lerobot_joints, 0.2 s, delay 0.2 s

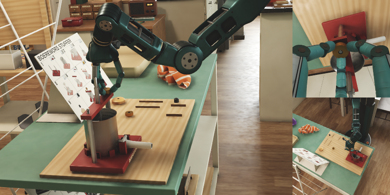R joints -43 47 84 -41 -111 -131, 501 305 206, 0 -1 -100, -88 47 0, 24, tips 0 -21 152, 17 10 151, -17 10 151. Torso joints 641. Base. Camera -261 1348 629, 48 -81 -34, -87 -48 -8
{"j1.pos": -43.4, "j2.pos": 47.3, "j3.pos": 84.0, "j4.pos": -41.0, "j5.pos": -110.8, "j6.pos": -130.6, "grip.pos": 17, "thumb_x.pos": 0.0, "thumb_y.pos": -21.3, "thumb_z.pos": 151.7, "index_x.pos": 17.4, "index_y.pos": 10.1, "index_z.pos": 150.7, "middle_x.pos": -17.3, "middle_y.pos": 10.0, "middle_z.pos": 151.4, "t1.pos": 640.7, "forward.pos": 0.0, "left.pos": 0.0, "turn_left.pos": 0.0}

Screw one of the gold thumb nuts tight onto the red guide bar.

{"j1.pos": -43.4, "j2.pos": 47.6, "j3.pos": 83.7, "j4.pos": -41.1, "j5.pos": -111.0, "j6.pos": -130.3, "grip.pos": 24, "thumb_x.pos": 0.0, "thumb_y.pos": -28.3, "thumb_z.pos": 151.6, "index_x.pos": 22.8, "index_y.pos": 13.8, "index_z.pos": 151.0, "middle_x.pos": -24.5, "middle_y.pos": 13.7, "middle_z.pos": 151.4, "t1.pos": 640.7, "forward.pos": 0.0, "left.pos": 0.0, "turn_left.pos": 0.0}
